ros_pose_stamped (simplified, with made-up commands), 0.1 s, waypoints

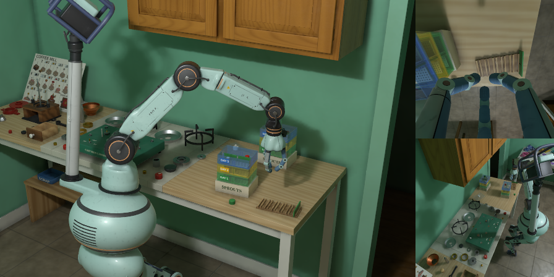R 284 -489 158, 2 0 -100, -54 -84 -1, 18, tips 0 -17 146, 15 9 146, -15 8 146. Base. Camera -1435 -1264 1116, 77 48 -41, 53 -85 0
pose: {position: {x: 0.2842, y: -0.4892, z: 0.1584}, orientation: {x: -0.960, y: 0.279, z: -0.010, w: 0.004}}
gripper: {position: 0.0182}
thumb: {thumb_x: 0.0000, thumb_y: -0.0173, thumb_z: 0.1461}
index: {index_x: 0.0146, index_y: 0.0090, index_z: 0.1463}
middle: {middle_x: -0.0148, middle_y: 0.0080, middle_z: 0.1460}
base: {forward: 0.0000, left: 0.0000, turn_left: 0.000}

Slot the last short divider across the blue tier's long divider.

pose: {position: {x: 0.2792, y: -0.5289, z: 0.1285}, orientation: {x: -0.984, y: 0.176, z: -0.011, w: -0.001}}
gripper: {position: 0.0181}
thumb: {thumb_x: 0.0000, thumb_y: -0.0172, thumb_z: 0.1460}
index: {index_x: 0.0141, index_y: 0.0090, index_z: 0.1465}
middle: {middle_x: -0.0149, middle_y: 0.0080, middle_z: 0.1460}
base: {forward: 0.0000, left: 0.0008, turn_left: 0.000}
